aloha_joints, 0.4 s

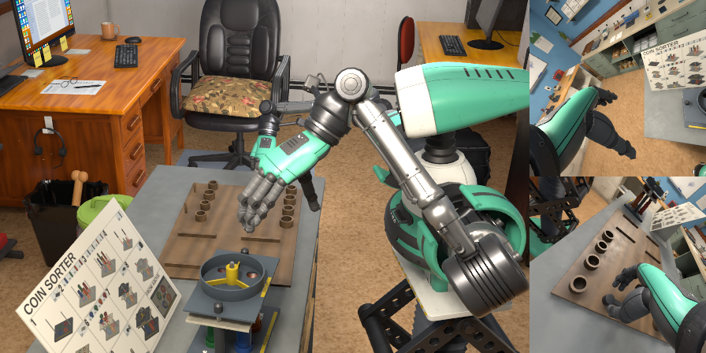R joints 85 91 -95 59 134 -88 -111, 328 -608 53, 0 0 -100, 29 96 0, 36, tips 14 21 125, 24 72 126, 6 72 125, -10 40 66, -22 39 59. L joints 140 64 -82 97 -92 110 -136, 424 331 481, 0 -1 -100, -96 -26 0, 96, tips 15 12 123, 21 -106 124, 4 -106 125, -13 -107 122, -28 -104 102. Torso joints 269. Base. Camera 548 1185 977, -10 -89 -45, -99 11 1
[2.443, 1.116, -1.426, 1.689, -1.608, 1.917, -2.373, 1.00, 0.015, 0.012, 0.123, 0.021, -0.106, 0.124, 0.004, -0.106, 0.125, -0.013, -0.107, 0.122, -0.028, -0.104, 0.102, 1.479, 1.594, -1.666, 1.035, 2.342, -1.542, -1.942, 0.38, 0.014, 0.021, 0.125, 0.024, 0.072, 0.126, 0.006, 0.072, 0.125, -0.010, 0.040, 0.066, -0.022, 0.039, 0.059, 0.269, 0.000, 0.000, 0.000]

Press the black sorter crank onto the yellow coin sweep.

[2.443, 1.117, -1.426, 1.690, -1.608, 1.917, -2.373, 1.00, 0.015, 0.012, 0.123, 0.021, -0.106, 0.124, 0.004, -0.106, 0.125, -0.013, -0.107, 0.122, -0.028, -0.104, 0.102, 1.429, 1.554, -1.699, 0.984, 2.383, -1.506, -2.004, 0.37, 0.015, 0.022, 0.124, 0.024, 0.072, 0.126, 0.006, 0.072, 0.125, -0.010, 0.040, 0.066, -0.021, 0.039, 0.060, 0.269, 0.000, 0.000, 0.000]
